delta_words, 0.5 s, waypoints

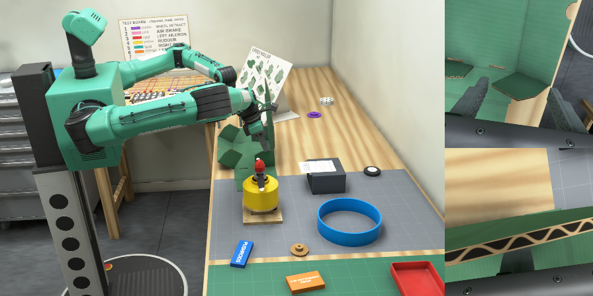R 106 726 1454, 34 94 -1, 0 -1 -100, 0. L -22 715 1672, 2 100 0, -100 2 0, 80. Base. Camera 809, -3 44 90, 100 7 0

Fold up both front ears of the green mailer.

R right 2 down 10 tipaway 0 L right 28 down 7 away 9 tipleft 1 B500500500
